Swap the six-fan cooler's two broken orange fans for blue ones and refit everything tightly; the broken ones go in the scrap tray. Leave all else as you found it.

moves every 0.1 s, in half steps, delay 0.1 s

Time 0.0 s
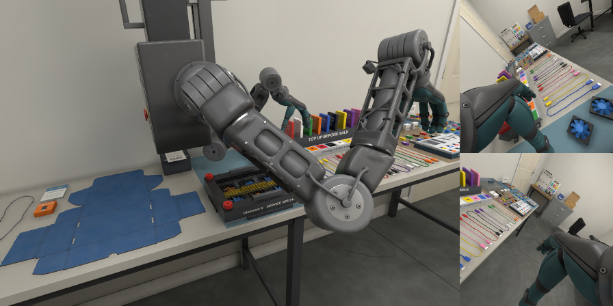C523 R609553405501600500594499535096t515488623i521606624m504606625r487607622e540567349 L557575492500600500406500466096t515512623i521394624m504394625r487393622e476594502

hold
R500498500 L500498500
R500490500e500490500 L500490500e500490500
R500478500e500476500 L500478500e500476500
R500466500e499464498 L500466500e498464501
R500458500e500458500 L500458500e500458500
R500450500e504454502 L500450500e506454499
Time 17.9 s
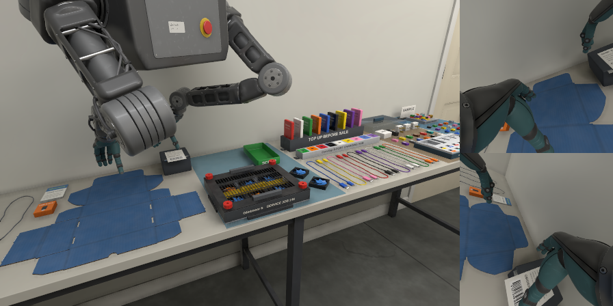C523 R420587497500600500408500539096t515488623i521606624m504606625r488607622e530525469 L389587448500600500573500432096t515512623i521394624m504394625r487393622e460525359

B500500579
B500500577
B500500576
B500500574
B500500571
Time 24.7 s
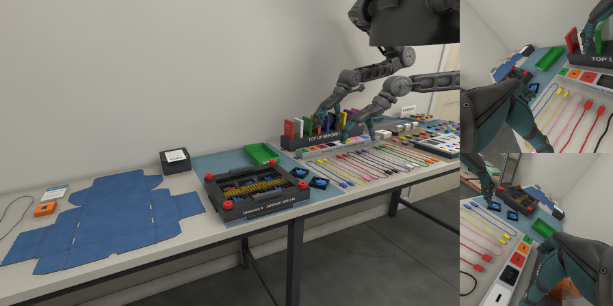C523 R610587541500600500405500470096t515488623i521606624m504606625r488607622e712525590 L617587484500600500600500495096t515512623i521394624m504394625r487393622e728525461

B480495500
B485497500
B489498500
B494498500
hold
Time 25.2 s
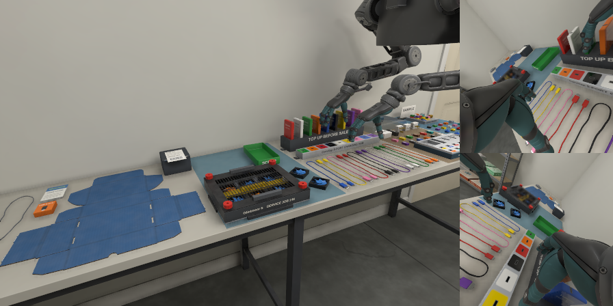C523 R617587544500600500405500470096t515488623i521606624m504606625r488607622e719525593 L624587487500600500600500495096t515512623i521394624m504394625r487393622e736525464

hold
hold
hold
hold
hold
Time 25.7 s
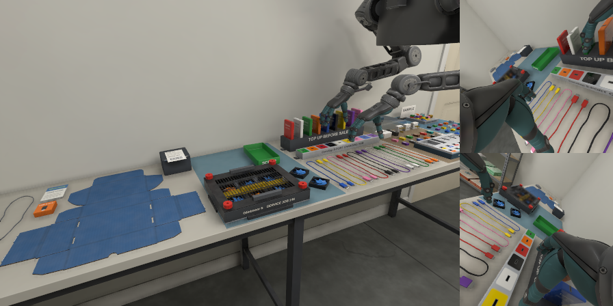C523 R617587544500600500405500470096t515488623i521606624m504606625r488607622e719525593 L624587487500600500600500495096t515512623i521394624m504394625r487393622e736525464

hold
B499500501
B496500501
B493499501
B489497500
B487497500
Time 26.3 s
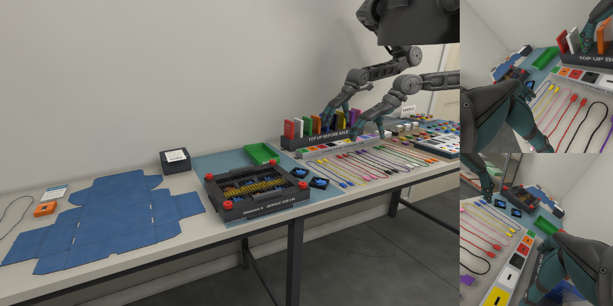C523 R619587545500600500405500470096t515488623i521606624m504606625r488607622e722525594 L627587487500600500600500495096t515512623i521394624m504394625r487393622e738525465

B487497500
B490497500
B493498500
hold
hold
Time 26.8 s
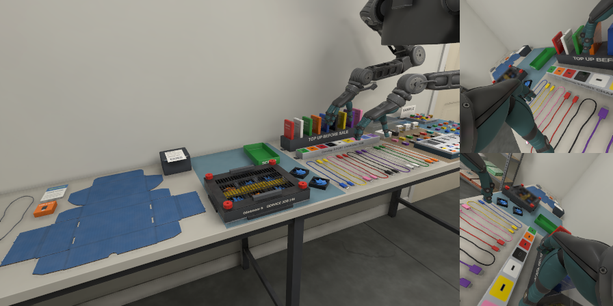C523 R624587547500600500405500470096t515488623i521606624m504606625r488607622e726525596 L631587489500600500600500495096t515512623i521394624m504394625r487393622e743525467

hold
hold
hold
hold
R500508500e500508500 L500508500e500508500
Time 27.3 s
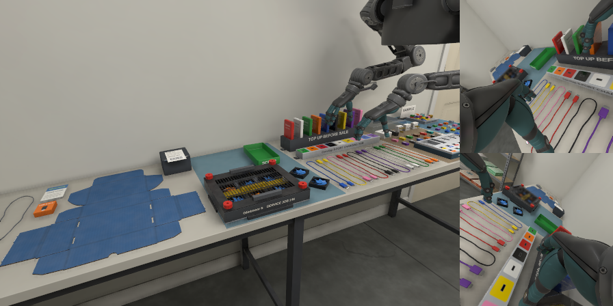C523 R624587546500600500405500470096t515488623i521606624m504606625r488607622e726525596 L631587489500600500600500495096t515512623i521394624m504394625r487393622e743525467

R500524500e500524500 L500524500e500524500
R500538500e500538500 L500540500e500538500
R500548500e500544500 L500550500e500544500
R500554500e498546501 L500554500e497546499
R500548500e498544501 L500546500e500544500
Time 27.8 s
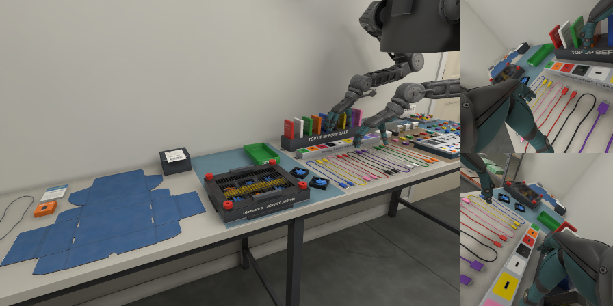C523 R624597546500600500405500470096t515488623i521606624m504606625r488607622e726534596 L631598489500600500600500495096t515512623i521394624m504394625r487393622e743534467

R500542500e500542500 L500540500e500542500
R500540500e500542500 L500540500e500542500
R500544500e500542500 L500544500e500544500
R500542500e500542500 L500542500e500542500
R500532500e502540499 L500532500e501540502
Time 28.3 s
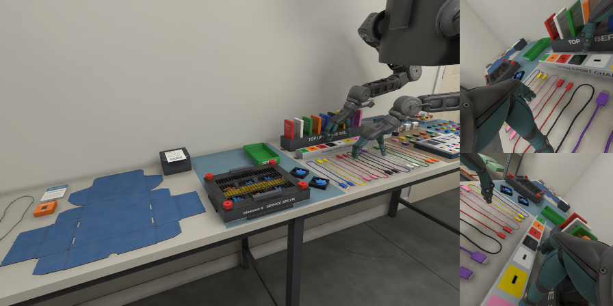C523 R624609546499600500405499470096t515487623i521605624m504606625r488607622e726546596 L631610489500600500600500495096t515512623i521394624m504394625r487393622e743546467

R500518500e502528499 L500516500e503528501
hold
hold
Rt501503501
hold
Rt501504501i500502499
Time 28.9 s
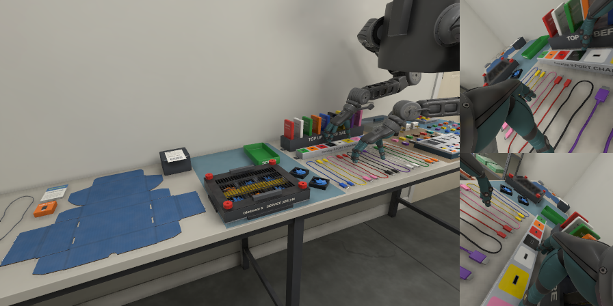C523 R623609546498600499405498470096t515486622i521605625m504606625r488607622e727549596 L631611489500600500600500495096t515512623i521394624m504394625r487393622e743549467

R504512502 L499494498
R503498501t501505502i501502499e496486498 L499482498e500482500
R503480501e496468498 L500466500e500464500
R500460500e498456497 L500452500e500454500
R500446500t500499500i500503499e501454497 L500446500e501454502
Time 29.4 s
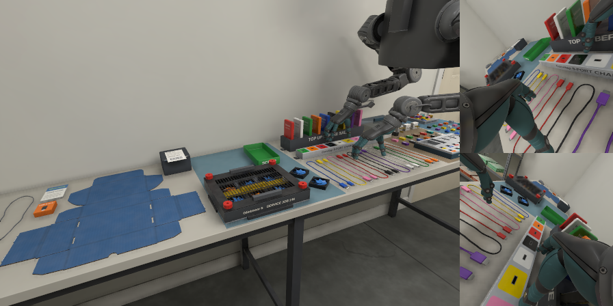C523 R624604546500600500405500470096t516490624i521603625m504606625r488607622e726543596 L631604489500600500600500495096t515512623i521394624m504394625r487393622e743543467

R500448500t499498499e502454499 L500448500e501454502
R500454500e500456500 L500454500e500456500
R500458500e500458500 L500458500e499458498
R500460500e500458500 L500462500e499458498
R500462500e500458500 L500462500e500458500
